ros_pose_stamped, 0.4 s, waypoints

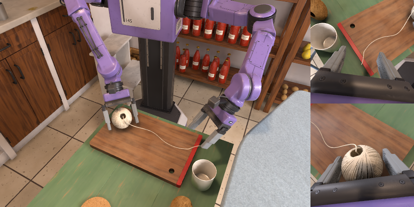R 594 107 43, 51 41 -76, 63 -78 0, 94. L 603 393 98, 41 -47 -78, -76 -65 -1, 75. Camera 1094 419 686, -68 -25 -69, -33 94 -1
right_pose: {position: {x: 0.5943, y: 0.1072, z: 0.0428}, orientation: {x: -0.884, y: -0.313, z: -0.328, w: 0.115}}
right_gripper: {position: 0.0940}
left_pose: {position: {x: 0.6033, y: 0.3932, z: 0.0976}, orientation: {x: 0.857, y: -0.396, z: 0.300, w: 0.135}}
left_gripper: {position: 0.0752}

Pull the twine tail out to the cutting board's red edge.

right_pose: {position: {x: 0.5729, y: 0.0899, z: 0.0777}, orientation: {x: -0.884, y: -0.312, z: -0.328, w: 0.116}}
left_pose: {position: {x: 0.5959, y: 0.4011, z: 0.1367}, orientation: {x: 0.857, y: -0.397, z: 0.299, w: 0.136}}
left_gripper: {position: 0.0915}
